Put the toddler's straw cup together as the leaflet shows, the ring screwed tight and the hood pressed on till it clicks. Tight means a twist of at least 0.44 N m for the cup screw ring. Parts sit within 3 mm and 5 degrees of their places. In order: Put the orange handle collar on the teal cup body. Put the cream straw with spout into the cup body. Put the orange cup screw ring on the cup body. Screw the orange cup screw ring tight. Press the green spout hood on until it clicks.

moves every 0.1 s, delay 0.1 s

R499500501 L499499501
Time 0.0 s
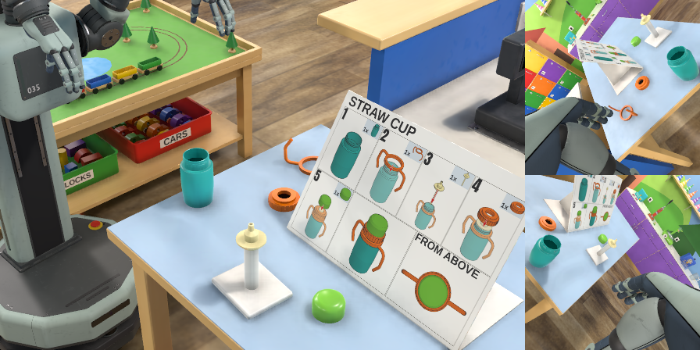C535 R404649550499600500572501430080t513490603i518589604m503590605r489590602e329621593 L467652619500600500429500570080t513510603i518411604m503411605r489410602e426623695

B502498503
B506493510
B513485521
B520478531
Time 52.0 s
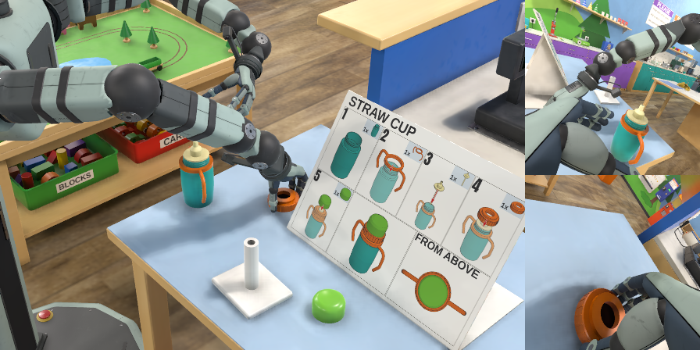C535 R508720548500600500559500581059t512504605i518576605m503575605r490572602e443630500 L473684586423537449445500583080t512507604i518414605m503413605r490413602e435643667

R499481500t501518499i499488500m500492500r500498500 L502513483
R498472499500497500500m501491499 L504522472
R497468498500491500500 L506529464
R495468499500486500500 L507532460
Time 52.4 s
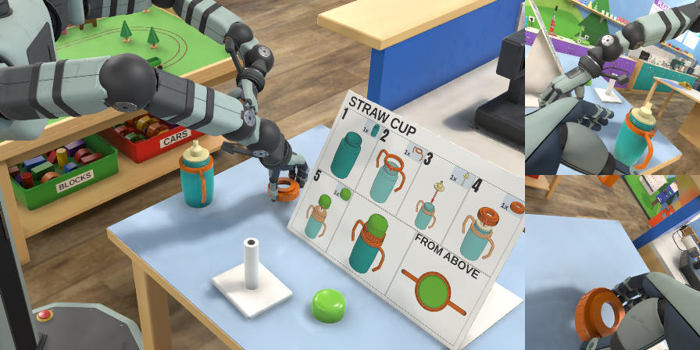C535 R508710549500600500554501584059t513504605i518576605m503575605r490570602e442623499 L475692576422537449445500583080t512507604i518414605m503413605r490413602e440649659

R492467499500484500500 L508533460501500500500
R488467499500483500500 L506528466
R485467500500481500500e494488495 L503522473
R482468500500481500500e494488496 L501513483
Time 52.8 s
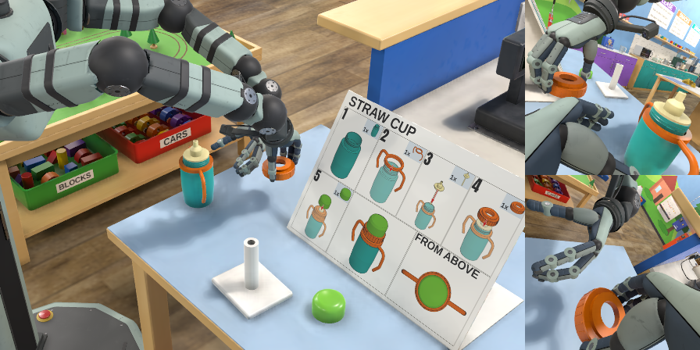C535 R504696548500600500531500595059t513504605i518576605m503574605r490570602e439616498 L478705561422537449445499584080t512507604i518414605m503413605r490413602e446657644

R480470501500482500500 L500504493
R478471501500481500500
R476472502500481501500 L499499501500500499500
R475473501500481501500
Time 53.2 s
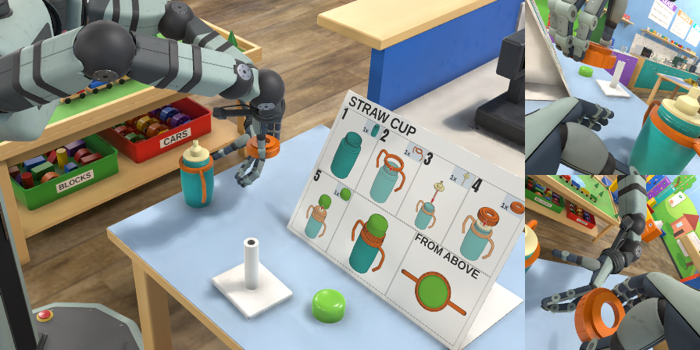C535 R495684549500600500504500600059t513504605i518576605m503574605r490570602e435608496 L479706560422537449445500584080t512507604i518414605m503413605r490413602e446658642

R475475500500482500500
R474476500500482500500
R473476501500481500500
R473476502499481501500
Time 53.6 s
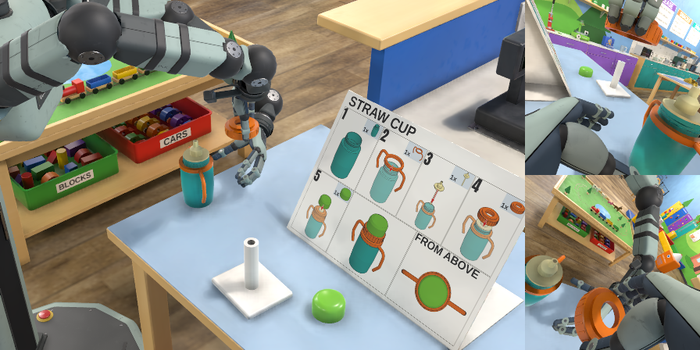C535 R484673549501600501476500597059t513504605i518576605m503574605r490570602e430601496 L479706560422538449445500584080t512507604i518414605m503413605r490413602e446658642

R473476502499482501500
R472477502500482500500
R472478501500481500500
R471478500500481500500
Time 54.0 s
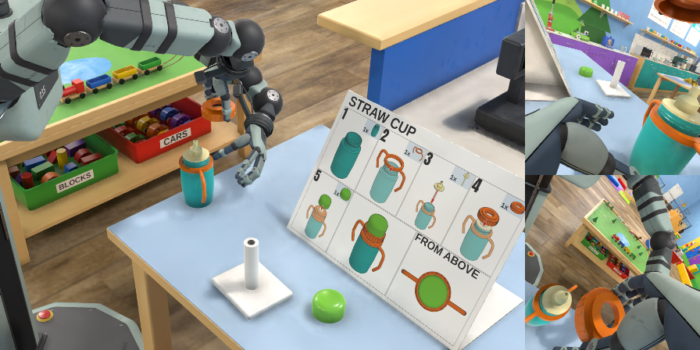C535 R473663550501600500450500587059t513504605i518576605m503574605r490570602e425595497 L479706560423538449445500584080t512507604i518414605m503413605r490413602e446658642

R471478501500481500500
R472478501500482501500
R472478502499482501500
R481490501500482500500
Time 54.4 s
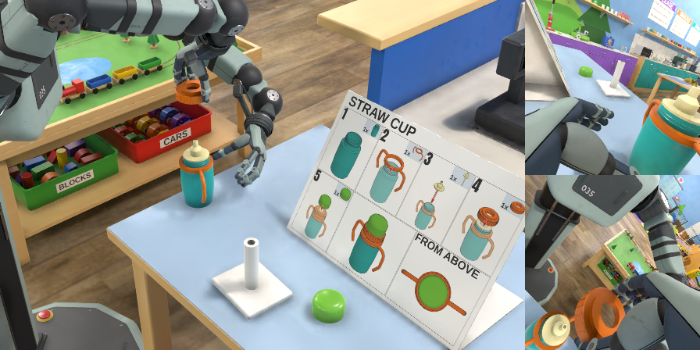C535 R461654550500600500428500570059t513504605i518576605m503574605r490570602e420589498 L479706560423538449445500584080t512507604i518414605m503413605r490413602e446658642

R495510501500481500500
R506526500500481501500
R509532500500481501500
R507533500500482500500
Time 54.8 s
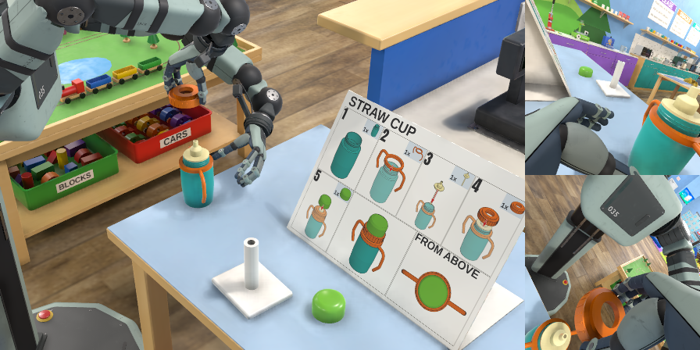C535 R462662551500600501412499547059t513504605i518576605m503574605r490570602e425592506 L479706560423538449445500584080t512507604i518414605m503413605r490413602e446658642

R503530500499484499500
R501526500499486499500
R500522500500487500500
R500516500500491500500
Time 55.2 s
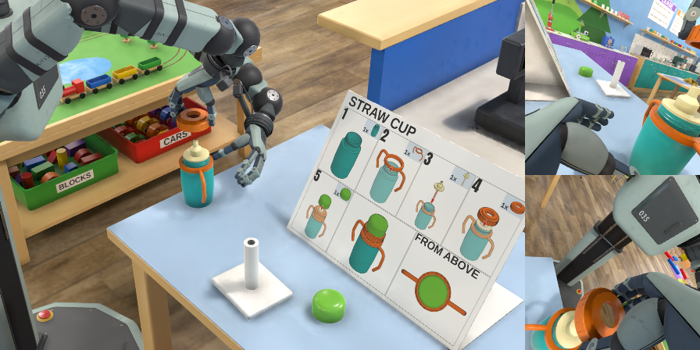C535 R463674551500600500404500527059t513504605i518576605m503574605r490570602e430597515 L479706560423538449445500584080t512507604i518414605m503413605r490413602e446658642

R499508499
Rt499518499i500489500
hold
hold
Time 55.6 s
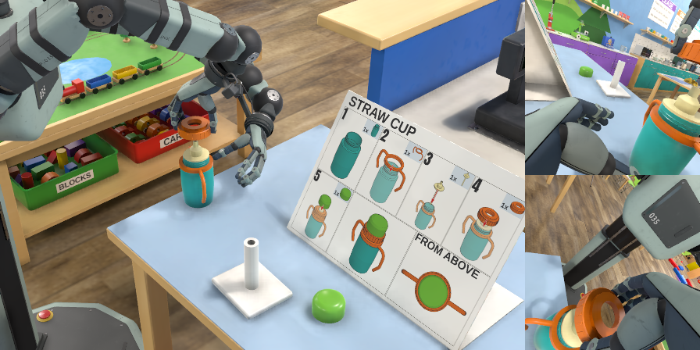C535 R463676551500600500403500523059t512504605i518576605m503575605r490570602e431598517 L479706560422538449445500584080t512507604i518414605m503413605r490413602e446658642

R499499500
hold
L499500501
Rt502518499
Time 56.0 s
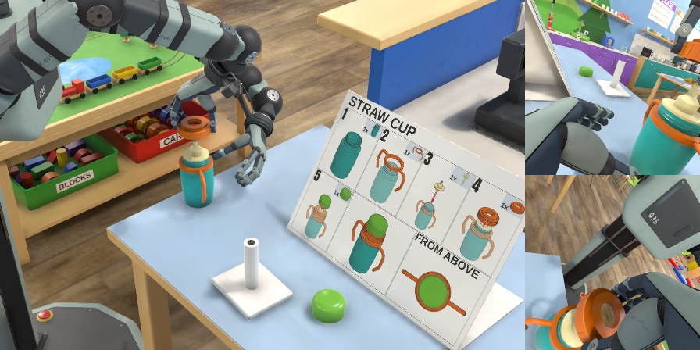C535 R464676551500600500403500523059t512504605i518576605m503575605r490570602e431598517 L479706560423538449445500584080t512507604i518414605m503413605r490413602e446658642

hold
hold
R498505500 L490500493
R498511502 L482501488
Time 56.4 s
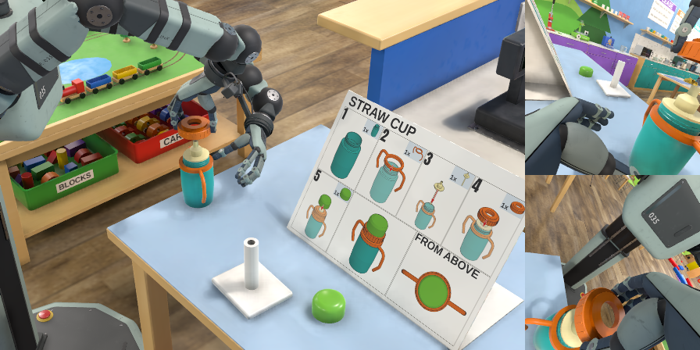C535 R463677551500600500403500524059t513504605i518576605m503574605r490570602e431598517 L478706559422538449445500584080t512507604i518414605m503413605r490413602e446658643

R498516503 L479502487
R498518502 L479503489
R498519501 L480504489
R499517501501499499500 L481504490
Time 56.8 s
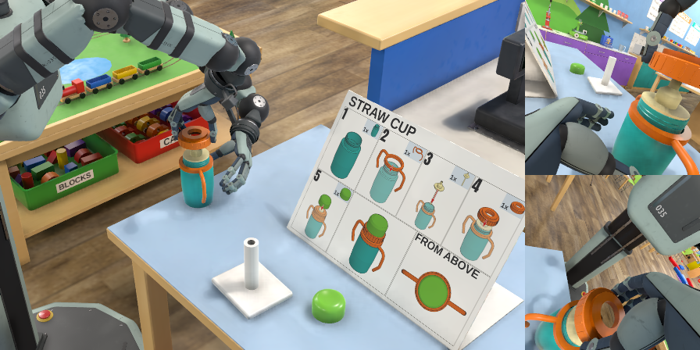C535 R463684552500600500403500524059t513504605i518576605m503574605r490570602e433601520 L469708554422538449445500584080t512507604i518414605m503413605r490413602e445659645

R499513500 L482504491
R499509499500500500500 L483504492
R498505499 L489502495
hold
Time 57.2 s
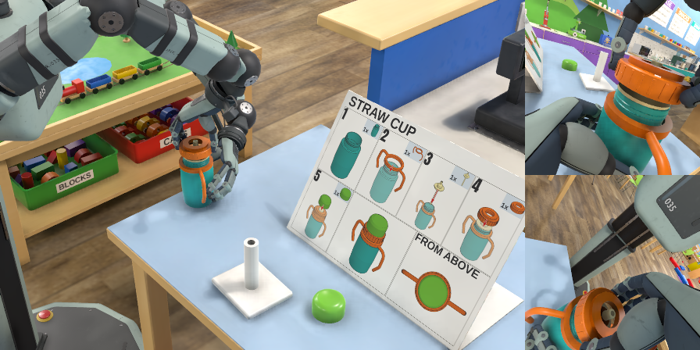C535 R463689552500600500403500523059t513504605i518576605m503574605r490570602e434603521 L463709551423538449445500584080t512507604i518414605m503413605r490413602e444660646

hold
R499499500
hold
R499500500
R499502500
R499503499
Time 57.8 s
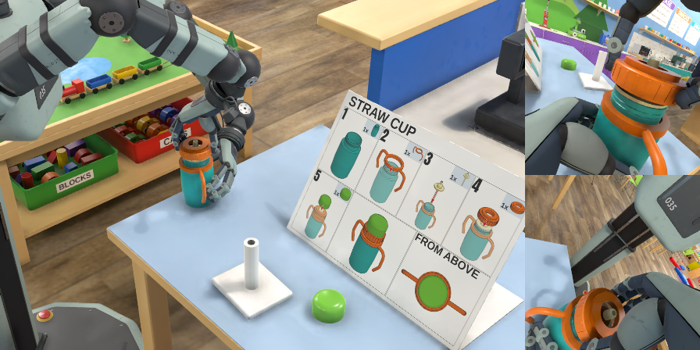C535 R463689552500600500403500523059t513504605i518576605m503574605r490570602e435603521 L463709551423538449445500584080t512507604i518414605m503413605r490413602e444660646

R499503499
R499502500
R499502500
R498502499
